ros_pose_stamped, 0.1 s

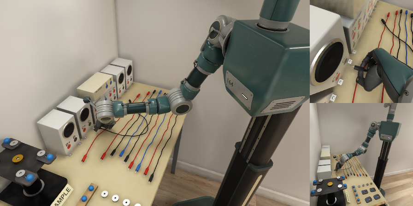R 532 -355 28, 47 -4 -88, -54 -80 -25, 2, tips 18 34 106, 18 56 108, 6 45 63, -10 43 56, -22 42 51. Base. Camera 475 440 776, -22 -77 -60, -97 25 4
pose: {position: {x: 0.5318, y: -0.3548, z: 0.0284}, orientation: {x: -0.919, y: 0.311, z: -0.236, w: 0.058}}
gripper: {position: 0.0019}
thumb: {thumb_x: 0.0177, thumb_y: 0.0339, thumb_z: 0.1064}
index: {index_x: 0.0184, index_y: 0.0564, index_z: 0.1084}
middle: {middle_x: 0.0064, middle_y: 0.0451, middle_z: 0.0635}
ring: {ring_x: -0.0098, ring_y: 0.0434, ring_z: 0.0562}
little: {little_x: -0.0218, little_y: 0.0417, little_z: 0.0510}
base: {forward: 0.0000, left: 0.0000, turn_left: 0.000}

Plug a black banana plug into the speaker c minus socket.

pose: {position: {x: 0.5339, y: -0.3597, z: 0.0296}, orientation: {x: -0.917, y: 0.318, z: -0.234, w: 0.053}}
gripper: {position: 0.0002}
thumb: {thumb_x: 0.0173, thumb_y: 0.0385, thumb_z: 0.1043}
index: {index_x: 0.0195, index_y: 0.0505, index_z: 0.1053}
middle: {middle_x: 0.0063, middle_y: 0.0445, middle_z: 0.0634}
ring: {ring_x: -0.0099, ring_y: 0.0435, ring_z: 0.0556}
little: {little_x: -0.0215, little_y: 0.0416, little_z: 0.0513}
base: {forward: 0.0001, left: 0.0000, turn_left: 0.000}
